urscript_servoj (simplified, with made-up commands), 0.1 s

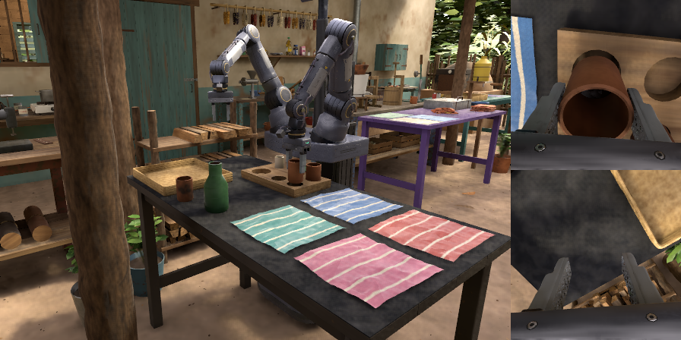R joints -2 19 10 106 -26 62 -35, 419 -189 242, 0 0 -100, 87 -50 0, 51. L joints 6 29 -6 118 -32 33 16, 388 273 97, 0 0 -100, 0 -100 0, 59. Torso joints 539. Base. Camera 1348 1259 480, -59 -76 -27, -79 62 -1
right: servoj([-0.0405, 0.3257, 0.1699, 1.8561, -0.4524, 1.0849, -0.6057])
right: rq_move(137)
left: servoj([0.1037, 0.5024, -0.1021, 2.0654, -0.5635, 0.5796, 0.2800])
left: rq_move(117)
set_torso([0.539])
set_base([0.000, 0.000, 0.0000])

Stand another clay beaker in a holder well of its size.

left: servoj([0.1040, 0.5071, -0.1030, 2.0631, -0.5644, 0.5768, 0.2806])
left: rq_move(131)
